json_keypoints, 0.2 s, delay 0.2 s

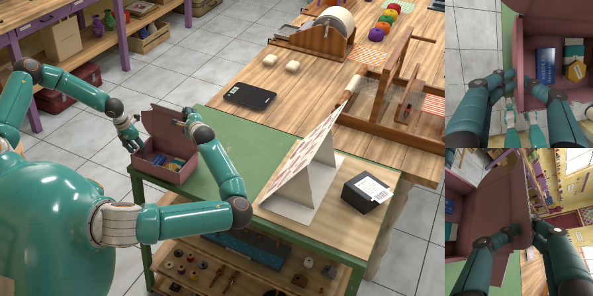R 626 -50 1068, 62 72 -32, 47 -1 88, 0, tips 0 -6 144, 12 13 149, -12 6 146. L 535 114 903, 25 -17 -95, -3 -98 17, 4, tips 0 10 145, 12 -12 146, -12 -11 146. Base. Camera -513 -835 2057, 68 37 -63, 50 -87 2
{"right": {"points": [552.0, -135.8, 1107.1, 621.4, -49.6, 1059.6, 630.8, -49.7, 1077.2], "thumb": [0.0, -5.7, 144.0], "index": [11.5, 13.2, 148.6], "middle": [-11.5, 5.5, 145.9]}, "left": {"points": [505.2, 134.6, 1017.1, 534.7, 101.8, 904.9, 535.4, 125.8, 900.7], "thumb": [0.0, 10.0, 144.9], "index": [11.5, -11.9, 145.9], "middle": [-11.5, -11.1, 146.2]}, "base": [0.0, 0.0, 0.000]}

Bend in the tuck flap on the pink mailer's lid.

{"right": {"points": [547.1, -136.8, 1071.9, 627.7, -50.8, 1047.4, 631.3, -50.9, 1067.2], "thumb": [0.0, 11.1, 135.2], "index": [11.5, -13.8, 135.6], "middle": [-11.5, -4.7, 140.8]}, "left": {"points": [505.4, 135.6, 1016.9, 534.8, 104.8, 904.3, 535.4, 124.4, 900.8], "thumb": [0.0, -9.0, 134.0], "index": [11.5, 1.2, 140.7], "middle": [-11.5, 5.8, 138.5]}, "base": [0.0, -0.1, 0.000]}
